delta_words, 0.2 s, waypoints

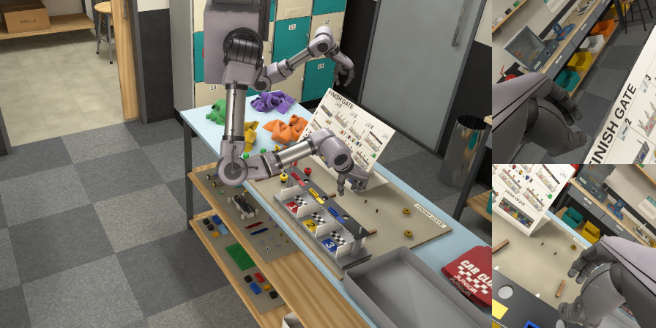R 388 979 1288, 0 100 1, 86 -1 51, 39, tips 15 21 124, 23 75 125, 5 74 126, -11 40 65, -27 37 59. L 458 879 1932, 0 100 0, -100 0 1, 17, tips 15 -31 124, 22 -62 126, 5 -63 125, -11 -40 66, -27 -38 59. Base. Camera 1203, 2 57 82, 100 -4 0

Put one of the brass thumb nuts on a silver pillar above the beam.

R near 1 tipaway 0 open 3t500497500i500501500m500501499r500500501l500500500 L right 1 near 1 tipaway 0 open 1t500499500i501499500m500500500r500500499l500500500 B542466500
